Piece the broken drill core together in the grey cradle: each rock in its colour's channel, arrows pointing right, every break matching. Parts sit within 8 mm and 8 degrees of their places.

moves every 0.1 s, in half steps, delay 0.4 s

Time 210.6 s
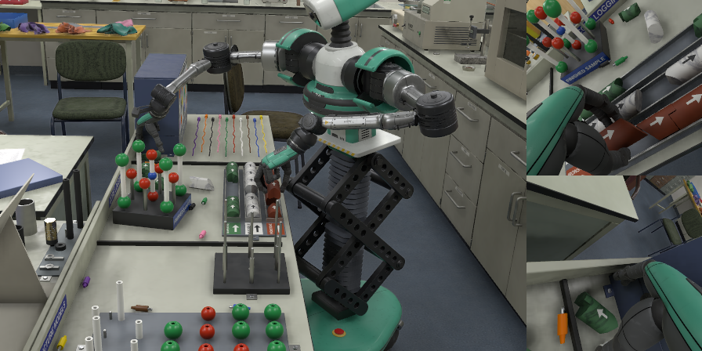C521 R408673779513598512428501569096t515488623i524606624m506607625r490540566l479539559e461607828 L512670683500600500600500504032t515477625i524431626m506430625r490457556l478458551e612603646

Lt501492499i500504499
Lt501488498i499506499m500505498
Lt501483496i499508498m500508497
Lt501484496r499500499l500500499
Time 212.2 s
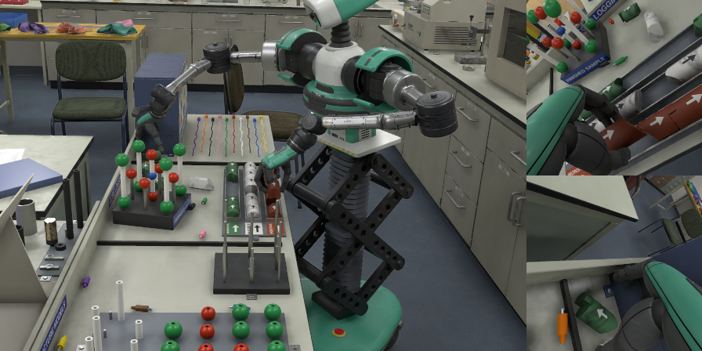C521 R408673779513598512428501569096t515491623i524604625m506606625r490540566l479539559e461607828 L512670683500600500600500504031t515477624i524431626m506430625r490457556l478458551e612603646

Rt500509500i500488500m500488500 L500514497
Ri500495500m500490500 L502510493
Rt500504500i500495500m500495500 L501504489
Rt500501500i500499500m500499500 L502500490494500500500
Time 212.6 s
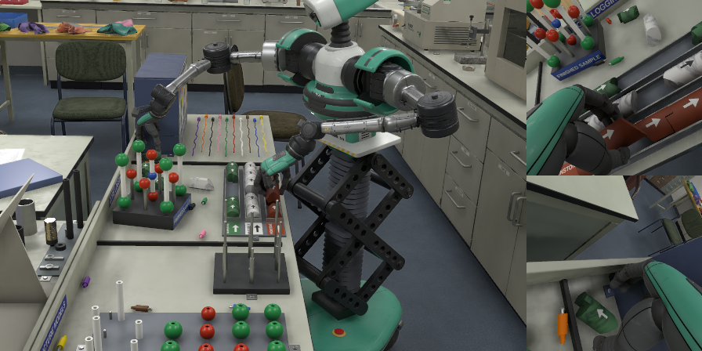C521 R408673779513598512428501569066t515508624i524588625m506590625r490540566l479539559e461607828 L512673683501599514600498505030t515476624i524432625m506431625r490457557l478459551e612603646

Rt500509499i499494499m500496499r500501499l500501499 L500500494489500499500
Rt500499500i500499500m500499500r500501500l500501500 L501504502480500498500
Rt500499500m500499500 L500510506475500498500
Rr500500501l500500501 L500514506477500498500
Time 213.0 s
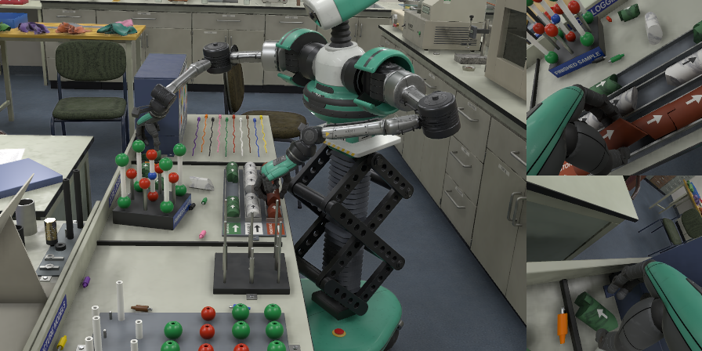C521 R408673779513598512428501569050t515515624i524580625m506580625r490540566l479539559e461607828 L512675682501599516600498505030t515476624i524431625m506431625r490457556l478459551e613604647

L500514503484500500500
L500512503
L500510503497500500500
L500508503
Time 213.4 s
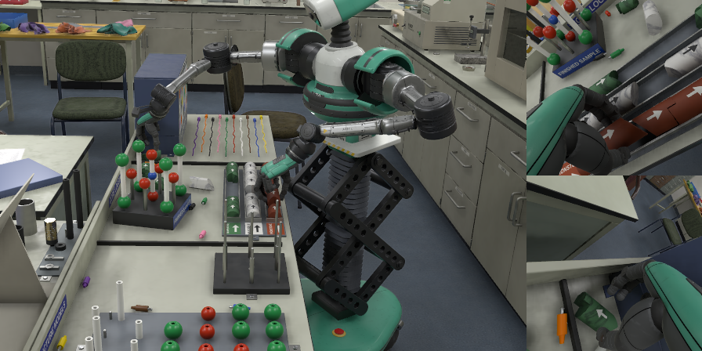C521 R408673779513598512428501569046t515517624i524577625m506578625r490541566l479540559e461607828 L512676681502600504600498505030t516476624i524431625m506431625r490457556l478459551e611604646

L500506503
hold
hold
R501510502 Lt502473491i498514496m500513495
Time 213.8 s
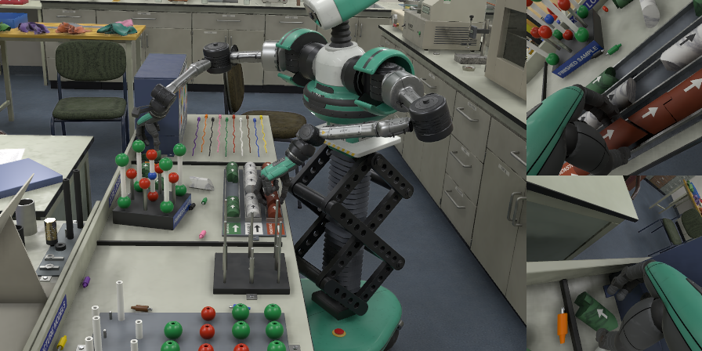C521 R409673779513598512428500569047t515516624i524578625m506578625r490540566l478539560e461607828 L512679682502600497600499505030t516476624i524431625m506431625r490457556l478459551e608606645

R503520503 Lt500488497i499506498m500506498
R504530505 Lt500501500i500499500m500499500
R505534506 Lt500501500
R505532506500500503500 Lt500501500i500498500m500498500
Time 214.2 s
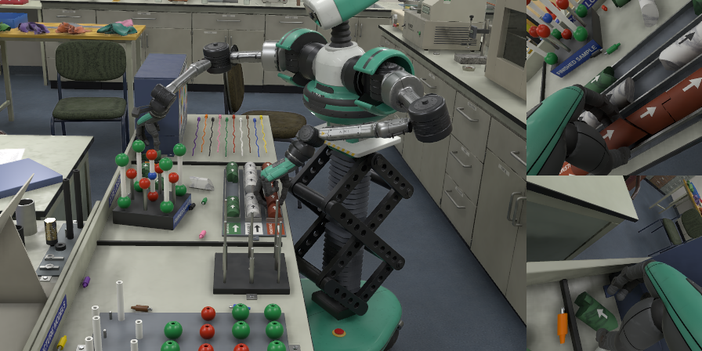C521 R408673779513598512428501569047t515516624i524578625m506578625r490540566l478539560e461607828 L512679682502600497600499505030t516476624i524431625m505431625r490457556l478459551e608606645

R504528505t500503500i500497500m500498500 Lt500501500i500498500m500497500
R503520503500500500500t500505500i500495500m500495500 Lt500503500i500495500m500495500r500500501
R501512502i500495500 Lt500504500r500502504l501502503
Rt500504500i500495500m500496500 Lt500503500r500501503l500502505
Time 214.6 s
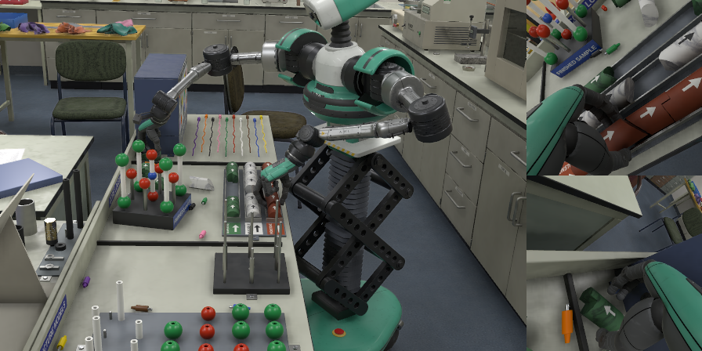C521 R409679780512598512428500569047t515516624i524578625m506578625r490540566l478539560e462609828 L512679682502600497600499505034t515479625i524430625m506430625r490457556l478459551e608606645

R502502499t500504500i500495500m500496500 L500500500t500501500m501496501r500502507l500501504
Rm500496500 Lm501496501l500500502
R500500500t500503500i499500500 Lm501495501r500501505l500500502
R500498500t501510498i499495499m500497499r500500499l500500499 L500498500
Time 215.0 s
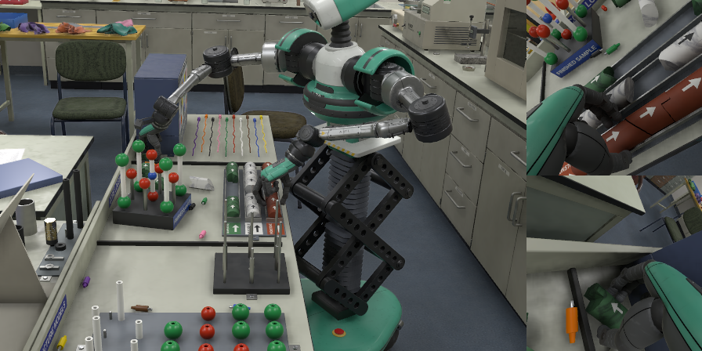C521 R410683780512598512428500569039t515520624i524573625m506574625r490540566l478539560e462610828 L512679682502600497600498505040t515482625i524425625m506427625r490458559l479460553e608606645

R497488500t502521494i499490497m500492497r500500497l500500497 L498488501r500500502
R496474498t502528491i499485496m500488495l501500497 L497474503m501495501l501500502
R496458495t502524493i499486496m499489496r500500497 L500460503m500498501e506482500
R498448491500502500500m499488496r500500497l501501498 L502450499m500502500
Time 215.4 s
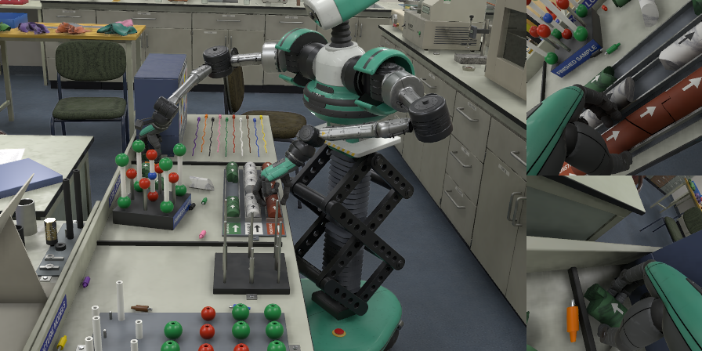C521 R410683780512599512428500569034t515522624i523571626m506570625r490540566l478539560e462610828 L512679682502600497600499505042t515482625i524425625m506426625r490460565l478460556e608606645

R512448480500516500500t502522494i498487497m499489497l501500498 L503456485l500500501
R530456467500532500500t502520494i498488497m500490497r500500497l500500498 L507470468501500502500
R551464446500548500500t502518496i499489498m500491498r500500497l500500498e488486442 L510480450504500502500
R565468431502560499500t501516496i499490498m500492498l500500498e489476425 L512482440505500503500
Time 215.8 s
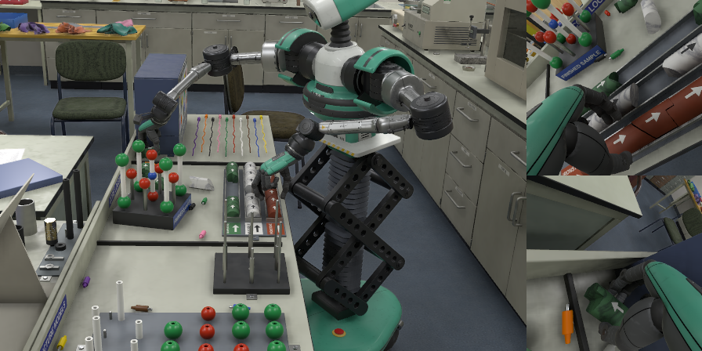C521 R409678779512599512428500569031t515524624i524570625m506570625r490540563l479539557e462609828 L511674682502600497600499505044t515482625i524425625m507422626r490460566l479461558e608604645

R573472422502564499500t501515497i499491498m500493498r500501497l500501498e491470413 L510486447
R574478421502566499500t501513497i499492498m500494498l500501498e497470410 L509488461
R574484421500568500500t501512497i499493498m500495498e503474414 L504492480501500502500
R575488418500568500500t501511498i500494499m499496499r499501498l500501499e508478417
